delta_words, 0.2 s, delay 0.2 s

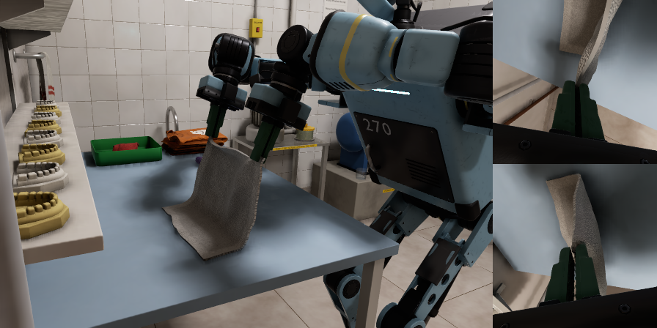R -76 180 872, -21 90 -38, 82 37 42, 4. L 29 181 673, -35 92 -18, 82 39 42, 3. Base. Camera 1129, 1 28 96, 100 -3 0

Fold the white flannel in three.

R right 36 down 36 away 19 tipaway 1 tipright 2 open 2 L right 35 down 36 away 18 tipaway 1 tipright 2 close 3
